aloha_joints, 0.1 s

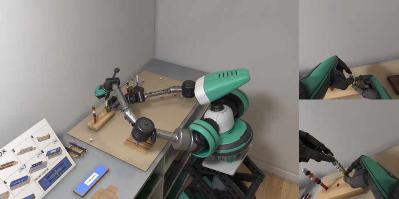R joints 107 -5 -93 52 43 -22 127, 719 260 76, 17 91 -37, 98 -18 1, 0, tips 18 37 125, 19 56 125, 6 45 63, -10 43 56, -22 42 51. L joints 133 47 -97 70 90 -67 54, 718 267 172, 14 -37 -92, -93 -37 1, 0, tips 15 -36 124, 16 -58 126, 6 -44 64, -10 -42 57, -22 -41 51. Torso joints 125. Base. Camera -311 1120 1092, 51 -63 -58, -78 -63 1
[2.327, 0.812, -1.696, 1.215, 1.575, -1.171, 0.945, 0.00, 0.015, -0.036, 0.124, 0.016, -0.058, 0.126, 0.006, -0.044, 0.064, -0.010, -0.042, 0.057, -0.022, -0.041, 0.051, 1.867, -0.090, -1.618, 0.916, 0.756, -0.392, 2.223, 0.00, 0.018, 0.037, 0.125, 0.019, 0.056, 0.125, 0.006, 0.045, 0.063, -0.010, 0.043, 0.056, -0.022, 0.042, 0.051, 0.125, 0.000, 0.000, 0.000]

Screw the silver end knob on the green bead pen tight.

[2.260, 0.793, -1.604, 1.084, 1.735, -1.172, 0.590, 0.00, 0.017, -0.044, 0.121, 0.017, -0.050, 0.123, 0.006, -0.045, 0.063, -0.011, -0.043, 0.056, -0.021, -0.041, 0.051, 1.866, -0.088, -1.618, 0.919, 0.754, -0.393, 2.225, 0.00, 0.020, 0.054, 0.118, 0.019, 0.039, 0.119, 0.006, 0.045, 0.063, -0.010, 0.043, 0.056, -0.021, 0.042, 0.051, 0.124, 0.000, 0.000, 0.000]
